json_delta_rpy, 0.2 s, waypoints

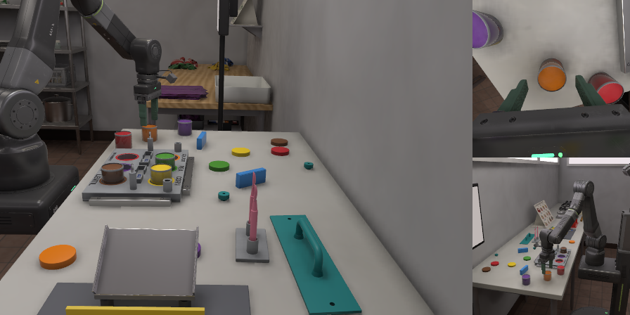R 338 348 934, 0 0 -100, -26 -97 0, 78. Base. Camera 558 -971 1268, 6 94 -33, 100 -5 4

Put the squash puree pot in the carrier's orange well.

{"arm": {"position": {"x": -0.3, "y": -0.1, "z": -13.5}}}
